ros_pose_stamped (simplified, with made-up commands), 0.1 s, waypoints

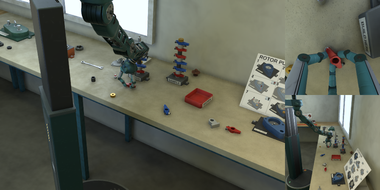R 356 359 16, 0 0 -100, 93 -36 0, 30, tips 0 -22 150, 22 12 151, -20 12 150. Base. Camera -292 -1254 1037, 35 77 -53, 91 -40 2
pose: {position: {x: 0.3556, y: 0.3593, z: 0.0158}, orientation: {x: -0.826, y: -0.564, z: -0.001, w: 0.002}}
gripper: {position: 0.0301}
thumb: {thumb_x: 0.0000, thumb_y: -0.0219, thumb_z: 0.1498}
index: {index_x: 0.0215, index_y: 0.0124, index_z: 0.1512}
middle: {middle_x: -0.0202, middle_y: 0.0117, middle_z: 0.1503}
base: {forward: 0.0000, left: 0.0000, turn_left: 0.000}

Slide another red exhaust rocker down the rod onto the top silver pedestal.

pose: {position: {x: 0.3556, y: 0.3593, z: 0.0166}, orientation: {x: -0.827, y: -0.563, z: -0.001, w: 0.002}}
gripper: {position: 0.0145}
thumb: {thumb_x: 0.0000, thumb_y: -0.0190, thumb_z: 0.1488}
index: {index_x: 0.0100, index_y: 0.0064, index_z: 0.1461}
middle: {middle_x: -0.0120, middle_y: 0.0071, middle_z: 0.1467}
